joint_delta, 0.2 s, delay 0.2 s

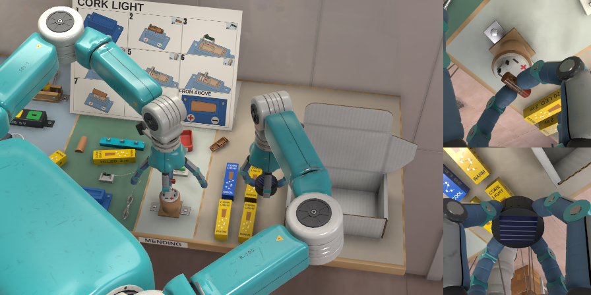R joints 96 37 -77 81 98 -89 -161, 514 -94 129, 1 1 -100, -71 -70 -1, 39, tips 0 -26 121, 27 0 122, 0 26 122, -25 0 121. L joints 98 42 -84 112 -84 78 131, 389 80 82, 1 0 -100, 73 68 1, 5, tips 0 9 110, 78 0 121, 0 -9 110, -77 0 121. Torso joints 360. Base. Camera -279 -766 1320, 48 49 -72, 72 -69 1

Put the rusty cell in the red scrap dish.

R500500500500500500500485t500531479i457498467m503459469r538497474 L469579513407512528139495t500495496i498500501m500508494r502500501 B500500500
